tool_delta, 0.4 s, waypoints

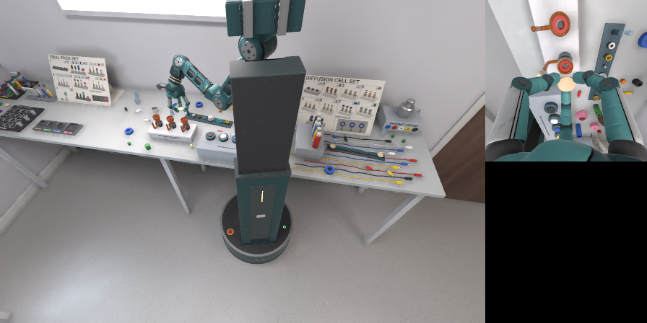R -359 793 996, -1 100 1, 74 0 67, 25, tips 0 -20 152, 18 11 152, -19 11 152. Base. Camera 986, -3 79 62, 100 3 0

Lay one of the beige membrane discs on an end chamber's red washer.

R501499514501500500485t500505498i493496497m506496497 B500500500
